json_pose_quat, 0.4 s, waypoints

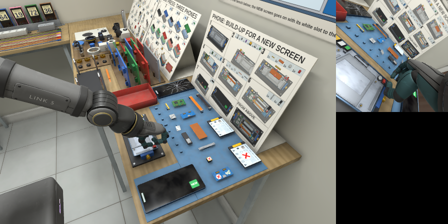R 461 159 37, 0 0 -100, 100 -8 0, 5, tips 15 27 91, 15 52 92, 5 37 62. Base. Camera 366 -216 508, 26 70 -66, 92 -39 -5
{"arm": {"position": [0.461, 0.159, 0.037], "rotation": [0.001, 0.736, 0.677, -0.003], "gripper": 0.005, "thumb": [0.015, 0.027, 0.091], "index": [0.015, 0.052, 0.092], "middle": [0.005, 0.037, 0.062]}, "base": [0.000, 0.000, 0.000]}

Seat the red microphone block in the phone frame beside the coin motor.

{"arm": {"position": [0.444, 0.166, 0.033], "rotation": [-0.078, 0.731, 0.673, -0.076], "gripper": 0.011, "thumb": [0.015, 0.023, 0.091], "index": [0.014, 0.056, 0.092]}}
